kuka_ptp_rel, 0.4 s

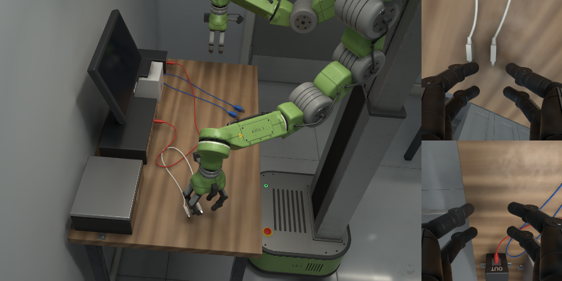R joints 10 -25 62 72 53 -139 -47, 435 -260 126, 0 0 -100, 0 100 0, 42, tips 19 -29 147, 18 29 147, -18 29 147, -18 -29 147. L joints 35 -14 54 56 38 -114 30, 428 434 62, 6 3 -100, -89 -45 -6, 33, tips 18 25 146, 18 -24 146, -18 -24 146, -18 24 146. Torso joints 795. Base. Camera 419 1145 1086, 0 -69 -73, -100 -7 6

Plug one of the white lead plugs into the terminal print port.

R: GRIP(41.6)
L: PTP_REL {A1 -0.55, A2 1.92, A3 -4.23, A4 -1.61, A5 -3.39, A6 5.70, A7 -2.36}
L: GRIP(22.2)
L: SET_thumb({thumb_x 0.0, thumb_y 1.3, thumb_z 0.1})
L: SET_index({index_x 0.0, index_y -0.8, index_z -0.1})
L: SET_middle({middle_x 0.0, middle_y -0.2, middle_z -0.1})
L: SET_ring({ring_x 0.0, ring_y 0.7, ring_z -0.1})
